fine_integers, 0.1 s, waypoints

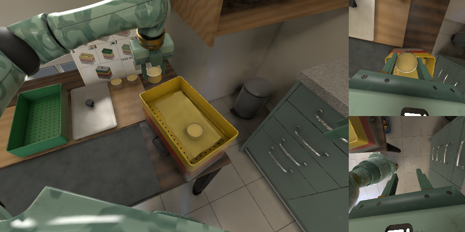R 398 -317 1040, 12 13 -99, 70 -71 -1, 50. L 531 168 1011, 15 10 -98, 55 -84 0, 50. Base. Head 12 55. Camera 141 15 1352, 56 12 -82, 21 -98 0
39801,-31686,103999,-28295,-11596,-2396,4961,53147,16826,101057,-29456,-8827,-2643,4953,0,0,0,2115,9589

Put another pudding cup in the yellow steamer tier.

39796,-31652,103957,-28403,-11433,-2243,4961,48873,10300,100359,-29537,-8684,-2600,4107,1,24,-10,2145,9578
